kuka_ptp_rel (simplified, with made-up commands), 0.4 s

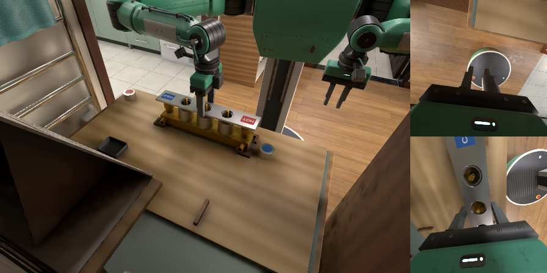R joints 87 53 -84 118 90 -94 165, 507 -231 115, 1 1 -100, -99 17 -1, 59. L joints 99 43 -96 136 -85 86 -97, 380 141 118, 0 0 -100, -16 -99 0, 26. Torso joints 548. Camera 1076 -76 560, -69 -19 -70, -27 96 1

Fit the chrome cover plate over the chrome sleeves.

R: PTP_REL {A1 -0.81, A2 -0.09, A3 -0.38, A4 -0.06, A5 -0.92, A6 0.67, A7 -0.02}
R: GRIP(49.9)
